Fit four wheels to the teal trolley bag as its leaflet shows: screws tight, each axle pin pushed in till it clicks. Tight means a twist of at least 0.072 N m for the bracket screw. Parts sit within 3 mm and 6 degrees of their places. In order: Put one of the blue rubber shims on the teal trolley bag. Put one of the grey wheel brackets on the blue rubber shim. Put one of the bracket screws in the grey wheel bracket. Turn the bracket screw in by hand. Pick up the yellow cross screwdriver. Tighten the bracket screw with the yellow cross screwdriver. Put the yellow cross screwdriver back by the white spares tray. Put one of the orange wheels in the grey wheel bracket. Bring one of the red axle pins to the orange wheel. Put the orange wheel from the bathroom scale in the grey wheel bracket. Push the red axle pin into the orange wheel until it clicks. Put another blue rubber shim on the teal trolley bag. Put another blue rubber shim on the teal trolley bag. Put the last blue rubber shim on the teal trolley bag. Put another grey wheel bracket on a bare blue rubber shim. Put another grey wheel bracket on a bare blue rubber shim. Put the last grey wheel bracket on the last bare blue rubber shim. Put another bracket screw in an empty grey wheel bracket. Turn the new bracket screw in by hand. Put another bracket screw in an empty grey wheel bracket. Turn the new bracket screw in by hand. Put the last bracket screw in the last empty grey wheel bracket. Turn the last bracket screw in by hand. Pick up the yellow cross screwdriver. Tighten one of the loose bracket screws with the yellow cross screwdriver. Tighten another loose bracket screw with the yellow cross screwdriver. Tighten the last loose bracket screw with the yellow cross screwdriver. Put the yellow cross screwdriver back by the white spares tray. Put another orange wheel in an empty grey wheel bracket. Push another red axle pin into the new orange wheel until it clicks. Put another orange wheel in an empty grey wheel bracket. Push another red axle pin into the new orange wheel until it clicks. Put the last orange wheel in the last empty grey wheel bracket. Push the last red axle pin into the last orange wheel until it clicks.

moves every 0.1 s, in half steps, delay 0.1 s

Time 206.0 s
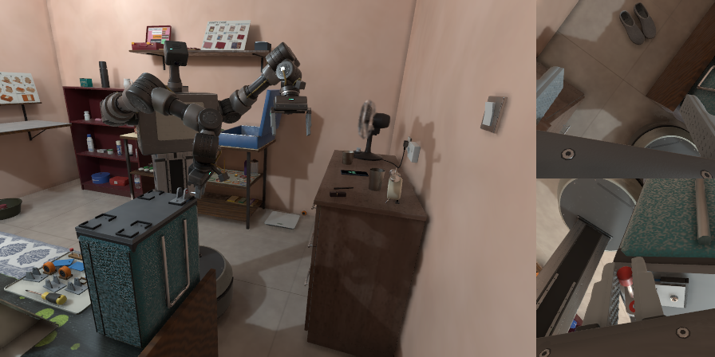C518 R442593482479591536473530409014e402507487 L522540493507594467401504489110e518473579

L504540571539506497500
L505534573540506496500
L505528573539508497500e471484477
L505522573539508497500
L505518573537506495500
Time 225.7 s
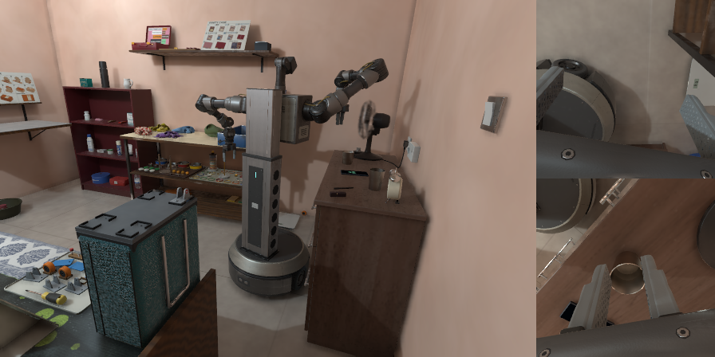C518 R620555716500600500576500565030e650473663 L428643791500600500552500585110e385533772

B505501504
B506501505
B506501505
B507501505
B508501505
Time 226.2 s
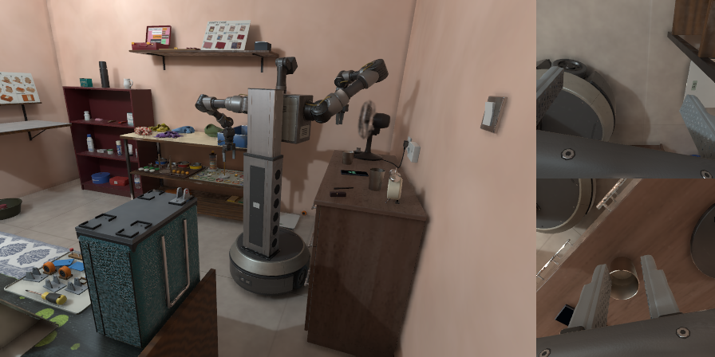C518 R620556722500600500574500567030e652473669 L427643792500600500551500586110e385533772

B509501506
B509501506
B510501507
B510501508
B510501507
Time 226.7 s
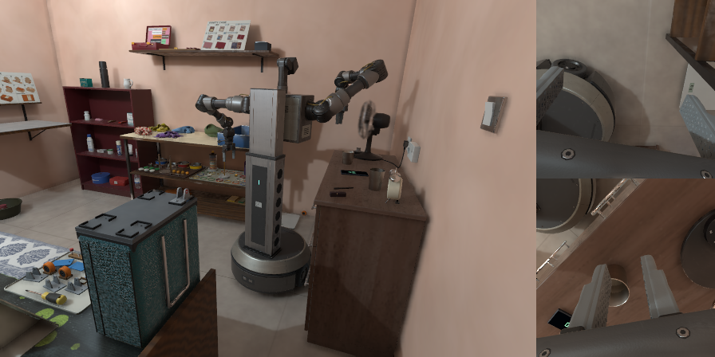C518 R622556729500600500572500569030e655473677 L426643793500600500548500588110e385533772

B511501507
B511501508
B511501508
B511501507
B511501508
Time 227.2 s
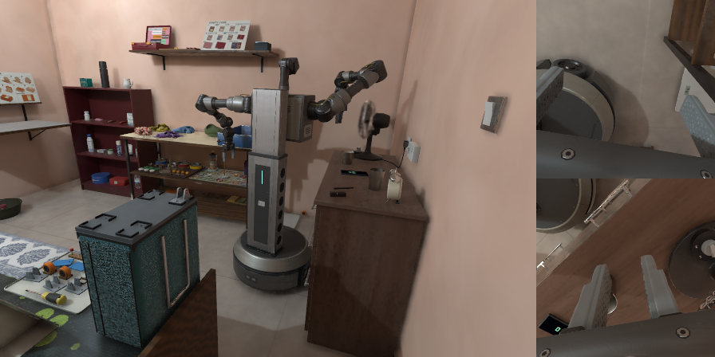C518 R623556737500600500570500571030e658473687 L426643795500600500545500589110e385533772

B511501507
B511501507
B510501506
B510501506
B509501506
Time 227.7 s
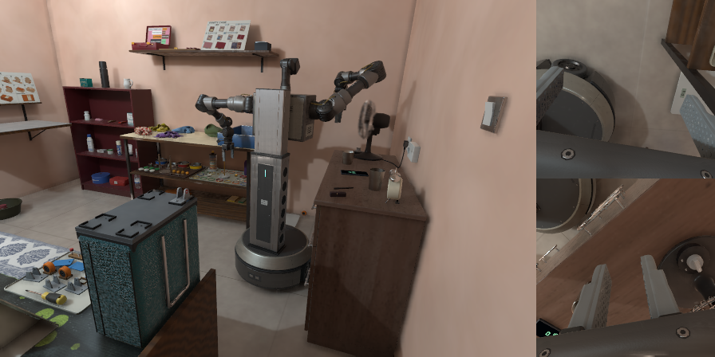C518 R624556746500600500568500574030e661473696 L425643797500600500542500591110e385533773

B509501506
B508501505
B507501505
B506501505
B506501506
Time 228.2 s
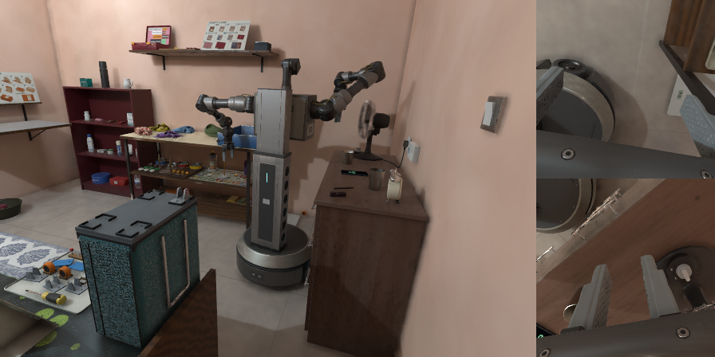C518 R625556752500600500566500575030e662473703 L424643799500600500540500592110e385533774

B505501505
B504501503
B503501503
B502501503
hold
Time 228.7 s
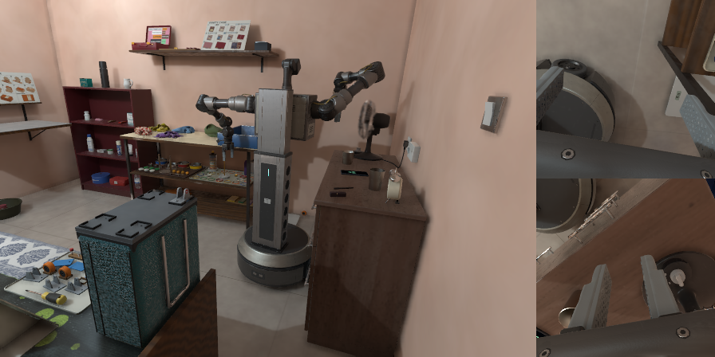C518 R625556755500600500565500576030e663473706 L424643800500600500539500592110e385533774

hold
hold
B500500500
hold
hold
hold
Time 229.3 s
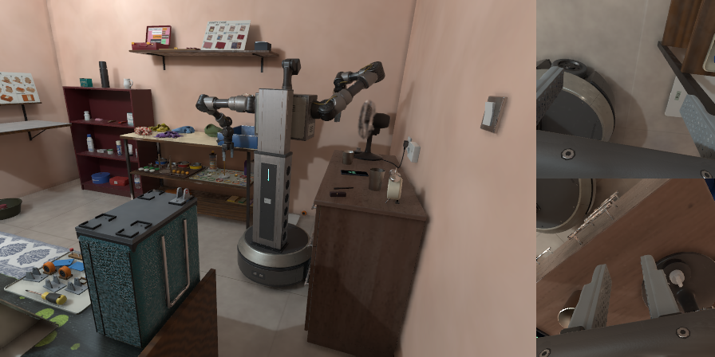C518 R625556755500600500565500576030e663473706 L424643800500600500539500592110e385533774

hold
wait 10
B500500502
B500500514
B500500533
R498500501 L496500498 B500500548
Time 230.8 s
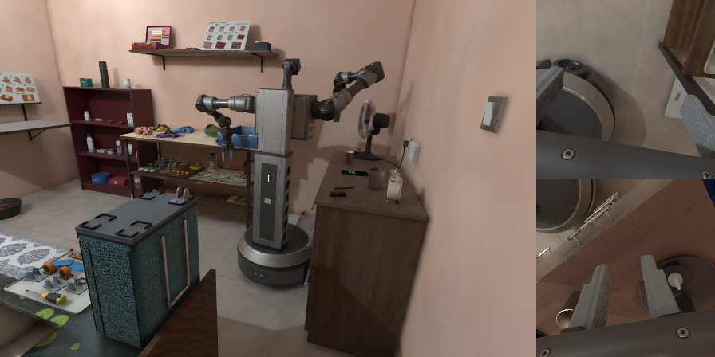C518 R622556759500600500561500579030e663473711 L419643794500600499534500594110e382533769

R496498501 B501500556
B505500558
B508499550
B508498527
R505506509 L505502509 B509498506
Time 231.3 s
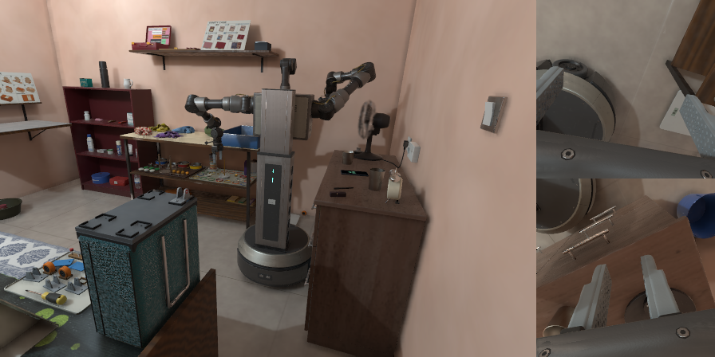C518 R611556774500600500550500587030e658473733 L406643780501600500521500598110e372533747

R505500493 L506498501 B517498505
B528498512
B539499519
B550500525
L498502504 B559500528
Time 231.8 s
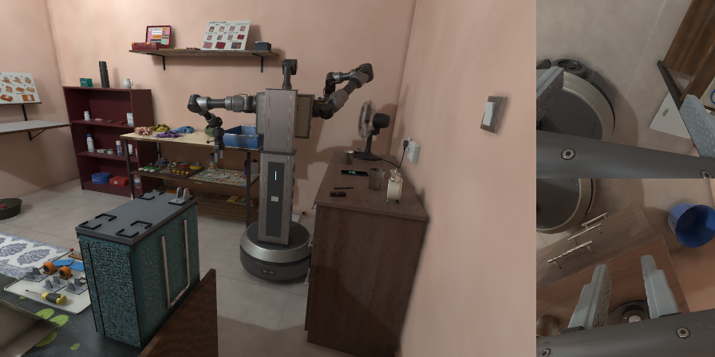C518 R613555794500600500546500589030e661473756 L407643792500600500517500599110e375533758

B564500528
B565501530
B564501532
B561501529
B554501525
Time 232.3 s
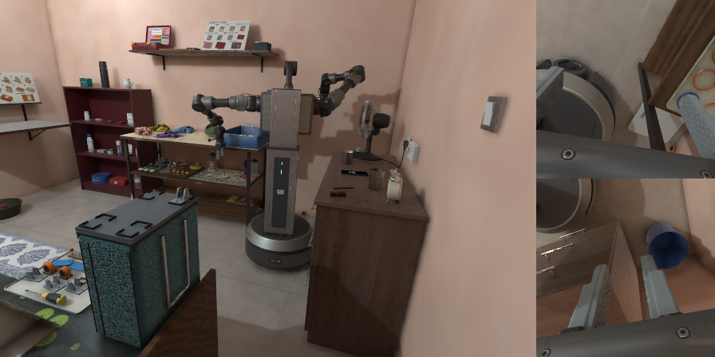C518 R610556839500600500537500593030e662473802 L406643815501600500507500600110e377533776

R499498498 B545501523
B535500518
L500498497 B522500512
R502498493 B510500508
B502500513
